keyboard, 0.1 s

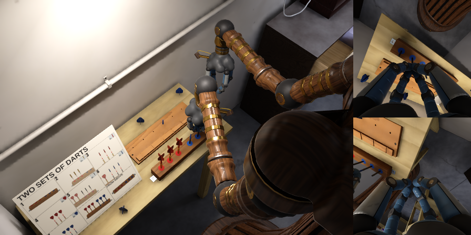R 232 1322 1017, -1 92 -39, 92 16 35, 14, tips 0 -16 179, 16 0 179, 0 17 179, -16 0 179. L 139 1312 801, 0 100 1, 56 0 -83, 0, tips 0 9 178, 8 0 178, 0 -9 179, -10 0 179. Base. Camera 1431, 3 84 54, 100 -3 0

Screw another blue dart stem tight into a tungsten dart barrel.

L> s1 e10
